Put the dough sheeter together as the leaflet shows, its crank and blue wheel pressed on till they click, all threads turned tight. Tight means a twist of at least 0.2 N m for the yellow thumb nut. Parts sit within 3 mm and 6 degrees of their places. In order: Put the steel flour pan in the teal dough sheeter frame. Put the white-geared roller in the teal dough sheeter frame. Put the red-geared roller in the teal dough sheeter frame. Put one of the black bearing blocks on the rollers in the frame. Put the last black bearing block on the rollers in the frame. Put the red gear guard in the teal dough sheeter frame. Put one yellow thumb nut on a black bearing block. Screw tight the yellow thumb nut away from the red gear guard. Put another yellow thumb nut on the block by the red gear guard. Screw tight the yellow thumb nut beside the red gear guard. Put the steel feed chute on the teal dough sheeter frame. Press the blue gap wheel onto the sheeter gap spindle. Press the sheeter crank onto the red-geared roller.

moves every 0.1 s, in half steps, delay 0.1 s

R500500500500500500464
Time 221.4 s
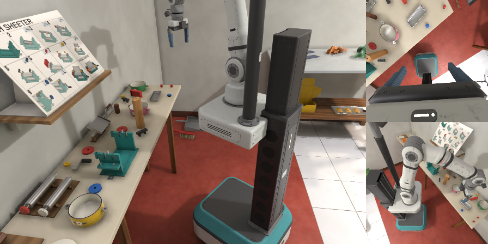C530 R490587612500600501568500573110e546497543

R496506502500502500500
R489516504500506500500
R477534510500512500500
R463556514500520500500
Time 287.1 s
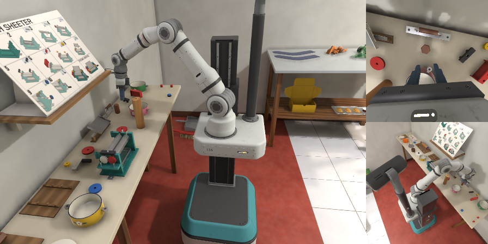C530 R400656597490600498501502600034e479559555

R478520611498566490500
R480518605498562490500
R483516594499556492500
R486514578501548493500
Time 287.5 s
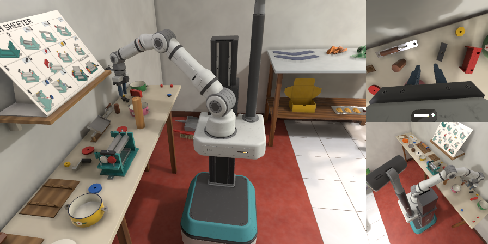C530 R396660618497600499542502591034e471574567

R490510561502538494500
R491506539501524496500
R494504523501514498500
hold
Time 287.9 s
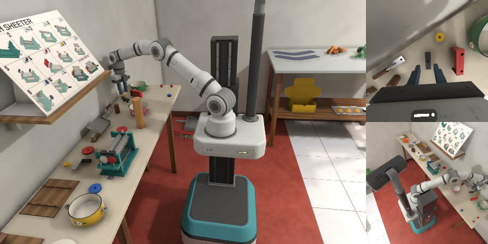C530 R394661627500600499559500581034e468581572

R499500504500502500500
hold
R500500500
hold
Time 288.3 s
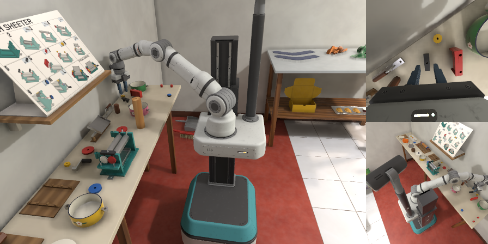C530 R394662628500600499560500580034e467583573

hold
hold
R501512498
R503528497500502500500
R504546495
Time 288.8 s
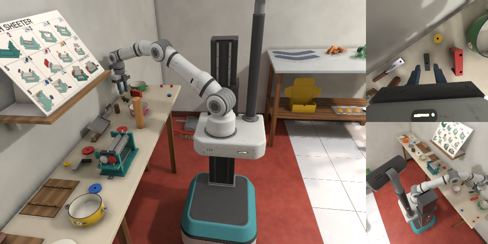C530 R394662627500600500560500580034e467583573

R504554495
R503548497
R500534500
R500516500
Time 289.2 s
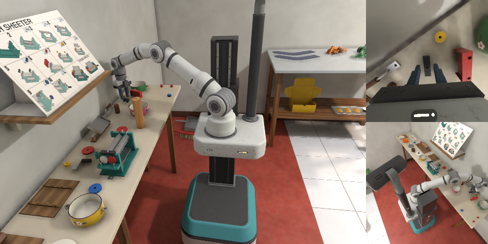C530 R395672627500600499561500579034e466585574

hold
hold
hold
R500500500
R500500500501500498474
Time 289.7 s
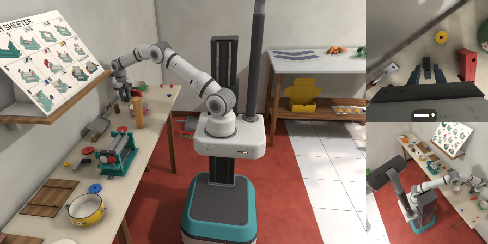C530 R395674627500600500561500579034e466586574

hold
hold
hold
hold
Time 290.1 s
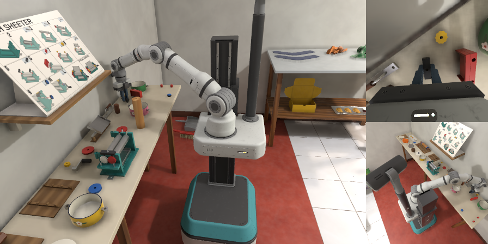C530 R395674627501600500561500579017e466586574

hold
R500492500
R500480500
R503464490500500503500
R507450469500498503500
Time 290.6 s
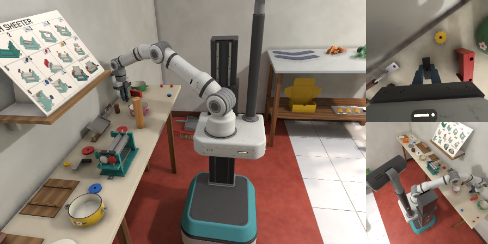C530 R395671626500600500561500579017e467584573

R512442438499494504500
R519444403499488507500
R525452376500486510500
R529458362500486510500
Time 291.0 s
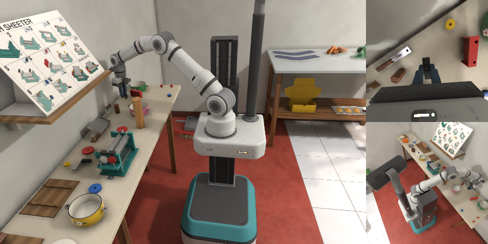C530 R398661613496600500556502583017e472572566

R529464359500484510500
R530468357500484510500
R530468357500484510500
R530470357500486510500
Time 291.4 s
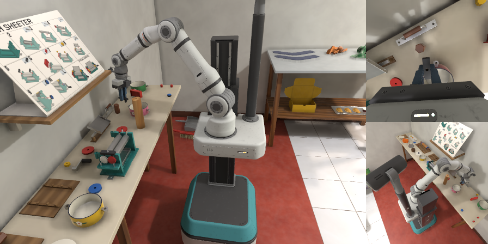C530 R404653581488599500546506589017e486551546

R532472359500486510500
R533472360500486510500
R533474357499484507500
R533476357501484506500
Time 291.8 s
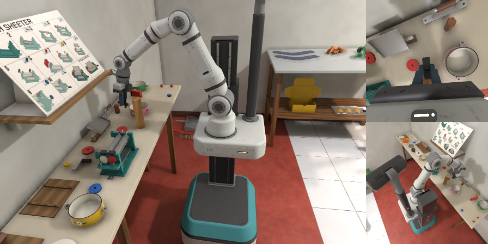C530 R410648556481598499538508592017e496544535

R533478357502484501500
R532478359501486498500
R527476358502486491500
R524474358503486487500
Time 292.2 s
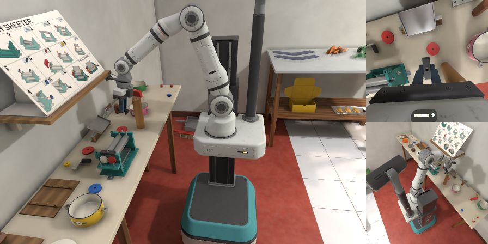C530 R417643524482598499527506596017e508539523

R521476363502486481500
R518482373502488478500
R512494392502490478500
R508512417501492483500
